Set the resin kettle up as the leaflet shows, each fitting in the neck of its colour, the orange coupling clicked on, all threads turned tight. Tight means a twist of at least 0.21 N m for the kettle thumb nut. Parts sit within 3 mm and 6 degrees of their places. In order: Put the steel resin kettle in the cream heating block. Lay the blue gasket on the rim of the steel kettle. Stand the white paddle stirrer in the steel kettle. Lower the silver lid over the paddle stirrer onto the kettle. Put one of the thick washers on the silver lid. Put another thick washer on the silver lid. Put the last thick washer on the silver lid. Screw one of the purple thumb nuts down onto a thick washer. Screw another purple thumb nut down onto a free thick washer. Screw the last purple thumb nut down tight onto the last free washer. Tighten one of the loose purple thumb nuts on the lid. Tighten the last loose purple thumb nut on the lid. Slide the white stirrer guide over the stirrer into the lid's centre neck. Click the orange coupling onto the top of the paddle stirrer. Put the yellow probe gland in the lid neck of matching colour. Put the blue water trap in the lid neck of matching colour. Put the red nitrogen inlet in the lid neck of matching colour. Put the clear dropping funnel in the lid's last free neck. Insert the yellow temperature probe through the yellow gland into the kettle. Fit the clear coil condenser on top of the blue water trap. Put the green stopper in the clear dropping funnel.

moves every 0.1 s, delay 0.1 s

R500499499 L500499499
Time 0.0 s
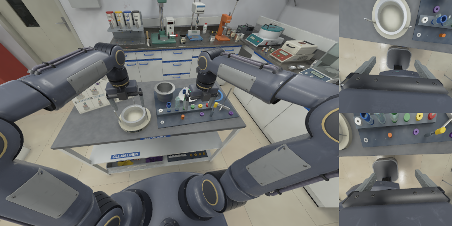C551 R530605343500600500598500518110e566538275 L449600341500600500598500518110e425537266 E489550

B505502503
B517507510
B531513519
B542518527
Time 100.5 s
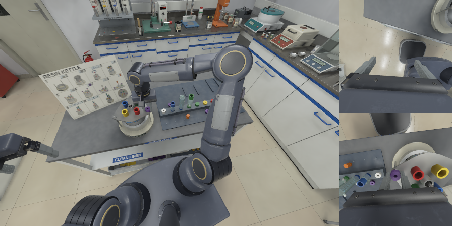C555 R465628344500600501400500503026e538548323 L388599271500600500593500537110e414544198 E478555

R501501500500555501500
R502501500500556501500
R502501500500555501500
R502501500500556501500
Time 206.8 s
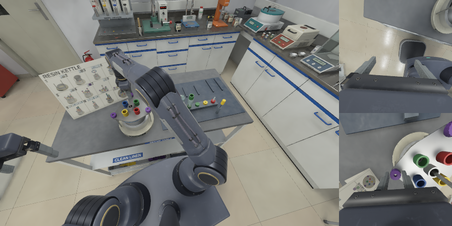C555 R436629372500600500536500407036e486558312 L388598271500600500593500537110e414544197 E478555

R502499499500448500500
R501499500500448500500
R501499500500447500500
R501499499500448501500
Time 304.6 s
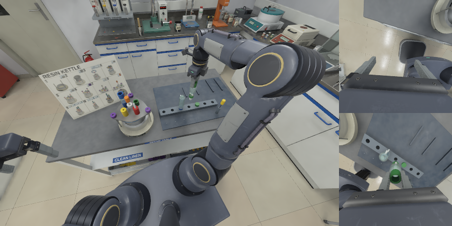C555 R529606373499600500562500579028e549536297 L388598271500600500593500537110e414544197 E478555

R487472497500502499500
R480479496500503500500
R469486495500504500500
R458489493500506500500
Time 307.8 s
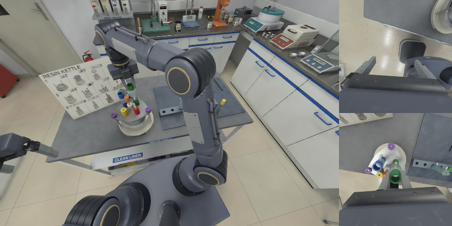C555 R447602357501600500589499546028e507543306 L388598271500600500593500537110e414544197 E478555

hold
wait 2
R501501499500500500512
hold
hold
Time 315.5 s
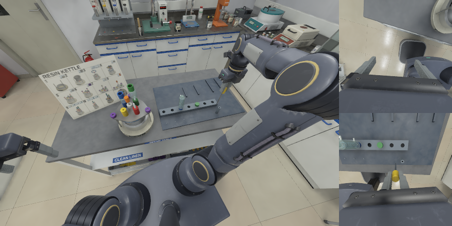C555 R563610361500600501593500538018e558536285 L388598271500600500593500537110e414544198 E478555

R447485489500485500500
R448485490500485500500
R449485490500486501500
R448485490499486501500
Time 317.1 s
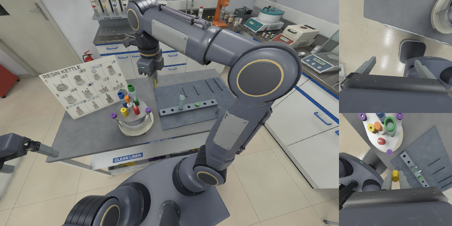C555 R472584346500600500529500596018e533534297 L388599271500600500593500537110e414544198 E478555

R453487491500484501500
R455489491500487501500
R455493491501489500500
R454502490501488500500
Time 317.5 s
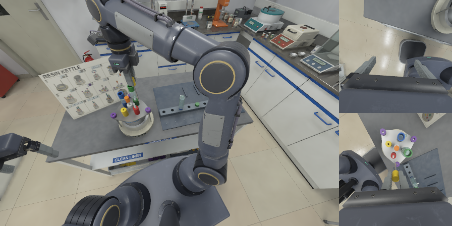C555 R452580342500600500509500600018e516538301 L388599271500600500593500537110e414544197 E478555

R455511491500488500500
R461516492500489501500
R471515494500491501500
R485509496
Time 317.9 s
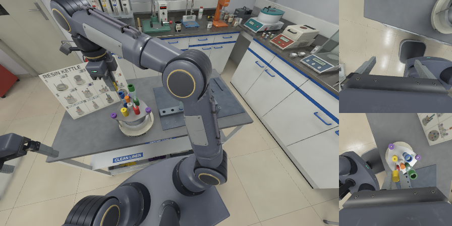C555 R435586339500600500492500600018e503543304 L388599271500600500593500537110e415544197 E478555

hold
hold
hold
hold
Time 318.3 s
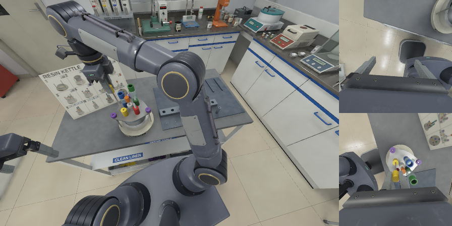C555 R434586339500600500491500600018e502543304 L388599271500600500593500537110e414544197 E478555

hold
hold
R503499500
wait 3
R504509499
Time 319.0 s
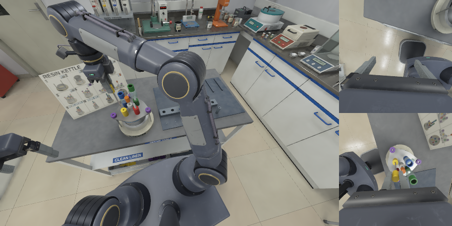C555 R434586339500600500491500600018e502543304 L388599271500600500593500537110e414544197 E478555

R506518498
R506518499
R503514499
R502507499
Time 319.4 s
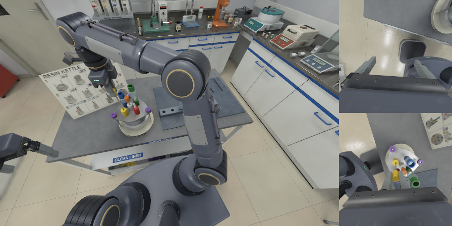C555 R435593339500600500491500600018e505542304 L388599271500600500593500537110e414544198 E478555

hold
R502499500500500500500
hold
hold
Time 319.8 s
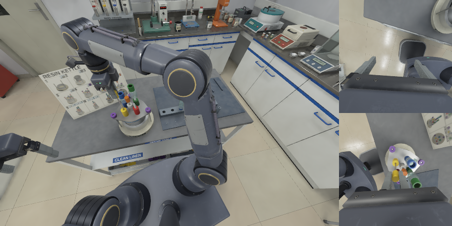C555 R435594339500600500491500600018e505542304 L388599271500600500593500537110e414544198 E478555

R501506499
R501517499
R501528499500500499500
R501534500
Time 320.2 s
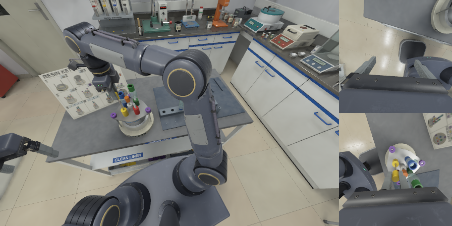C555 R435600339500600500491500600018e505543305 L388599271500600500593500537110e414544198 E478555

R502536500
R502533500
R502526500
R502518499
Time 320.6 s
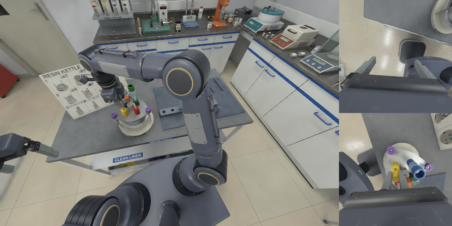C555 R435615339501600500491501600018e505544306 L388599271500600500593500537110e414544198 E478555

R502510499
hold
hold
R502501499500500500512
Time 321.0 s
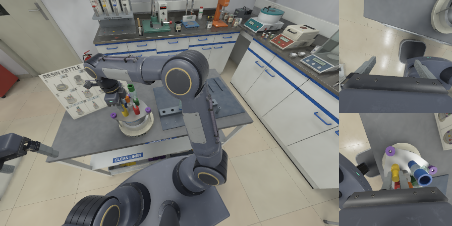C555 R435618339500600500491500600018e505544307 L388599271500600500593500537110e414544198 E478555

hold
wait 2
R501499499
hold
hold
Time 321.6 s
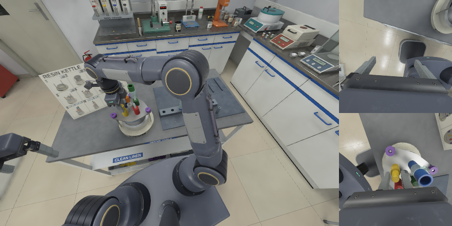C555 R435619339501600500491500600030e505544307 L388599271500600500593500537110e414544198 E478555

R501486499
R501471500
R502457500
R505452501500500500520
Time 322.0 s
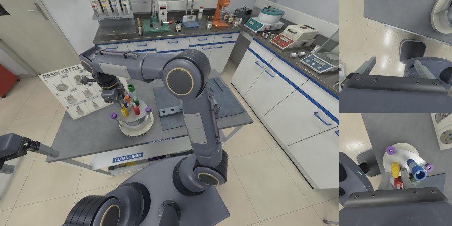C555 R435608339500600500491500600030e506543305 L388599271500600500593500537110e414544197 E478555

R514454504499504502500
R524463508499509503500
R529478510500510503500
R528489510500509503500
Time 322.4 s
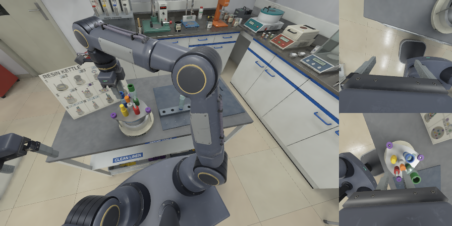C555 R443592342497600500501501600050e513540304 L388599271500600500593500537110e414544198 E478555

R528496510500509504500
R529500510501509504500
R530504510501509503500
R531509511501509503500
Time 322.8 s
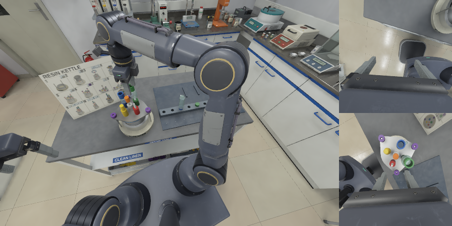C555 R455593347492600501515500599050e525537302 L388599271500600500593500537110e414544198 E478555

R535514513502512504500
R540517515503515505500
R544519517503516505500
R545519517503515505500
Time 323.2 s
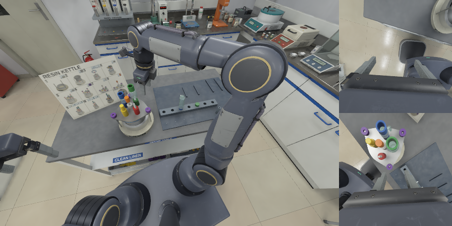C555 R472600353485599507535498594050e538535297 L388598271500600500593500537110e414544198 E478555

R546520518503516506500
R546520518503516506500
R547520518503516505500
R546519518504515505500
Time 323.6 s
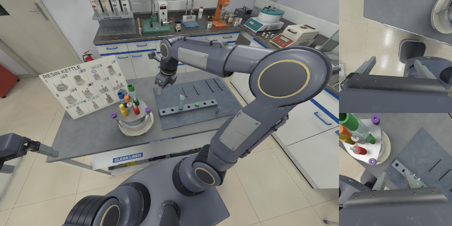C555 R491609361480597516556499583050e550535292 L388598271500600500593500537110e414544198 E478555

R546520518504515505500
R545519517503515505500
R540517515502514504500
R530512511502510503500
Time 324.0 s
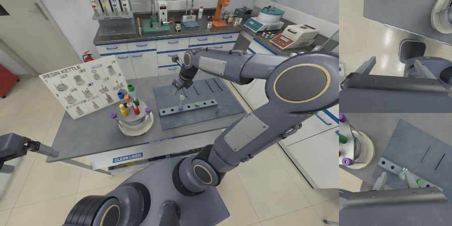C555 R510617369477594525573500569050e555535288 L388598271500600500593500537110e414544198 E478555

R517506506502506502500
hold
hold
R500500499
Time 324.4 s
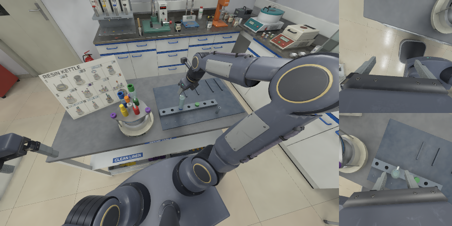C555 R514619370477593527576500565050e556535287 L388598271500600500593500537110e414544198 E478555

R500502499
R500513499
R500525499
R500534499
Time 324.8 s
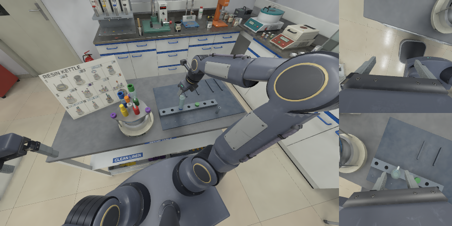C555 R514625370477593527576500565050e555536289 L388598271500600500593500537110e414544198 E478555

R500537499
R501533499
R501525499e488502513
R501514499
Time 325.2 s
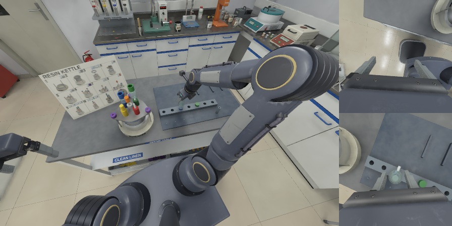C555 R514639370477593527576500565050e550536296 L388598271500600500593500537110e414544197 E478555

hold
R501499499
R501499499500500499460
R500499499500500499460
R500499499500500500460
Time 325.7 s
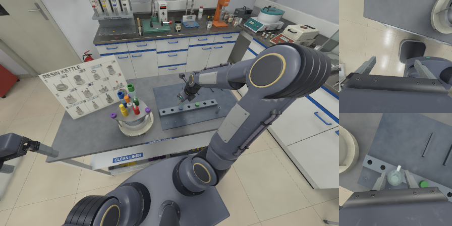C555 R514640370478594527576499565050e549536297 L388598271500600500593500537110e414544198 E478555

hold
hold
R500500500500500500464
hold
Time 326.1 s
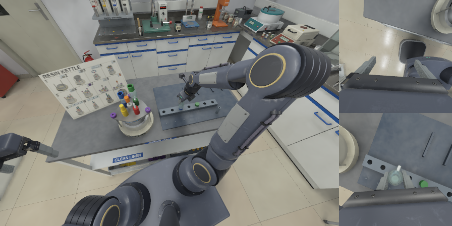C555 R514640370477594527576500565035e549536297 L388598271500600500593500537110e414544198 E478555

hold
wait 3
R500487499
R500475499
R499468499
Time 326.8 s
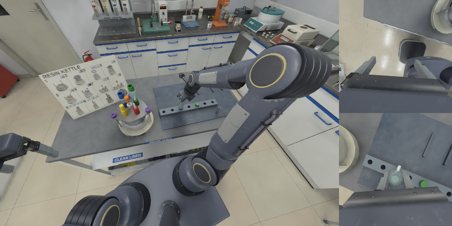C555 R514636370477594527576500565035e551536294 L388598271500600500593500537110e414544197 E478555

R496467499
R487466498
R478466496
R470464494
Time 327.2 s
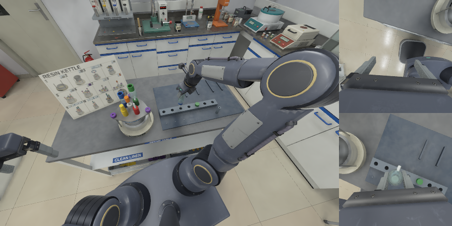C555 R510622369477594527576500565035e554535289 L388598271500600500593500537110e414544198 E478555

R464462493
R462460494
R462461494500501501500
R462462494
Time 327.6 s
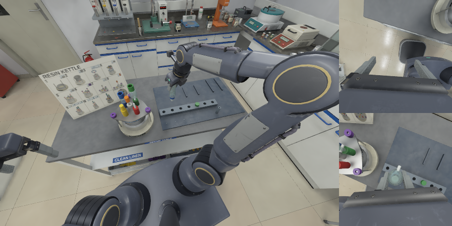C555 R495606367478594527577499564035e552535289 L388598271500600500593500537110e414544198 E478555

R462461493
R463461493500500500500
R462460493
R462461494
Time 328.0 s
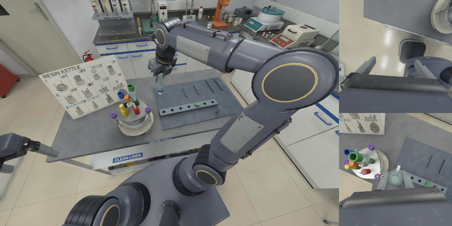C555 R478589365478594527577500564035e544534292 L388598271500600500593500537110e414544197 E478555

R462461494500501500500
R461462493
R460466493
R456475493
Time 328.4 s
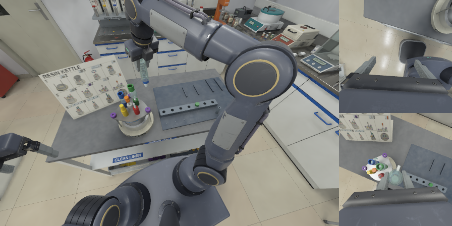C555 R461572362478594527578500563035e529535297 L388598271500600500593500537110e414544197 E478555

R452485492
R450499492500501501500
R452511492
R460518493
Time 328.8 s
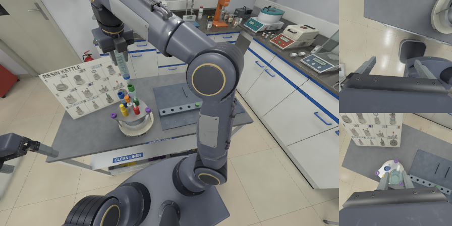C555 R440569360478594527578500562035e511539301 L388598271500600500593500537110e414544197 E478555

R474518495
R488511497
hold
hold
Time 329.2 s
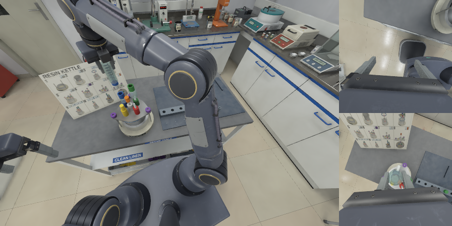C555 R429575358478594527578500562035e506541301 L388598271500600500593500537110e414544197 E478555

hold
R506506494501501500500
R510513490
R509513491
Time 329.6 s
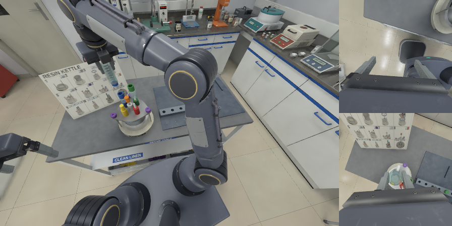C555 R431577356478593528579500562035e510539299 L388598271500600500593500537110e415544197 E478555

R505511496
R502513498
R501515499
R502514499
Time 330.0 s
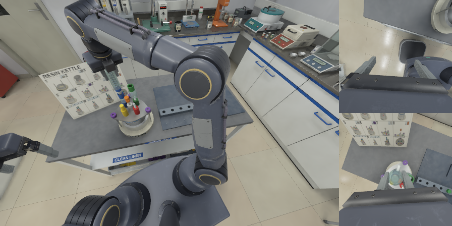C555 R432583355478593528579500561035e512538299 L388598271500600500593500537110e414544197 E478555

R502513499
R502507499
hold
hold
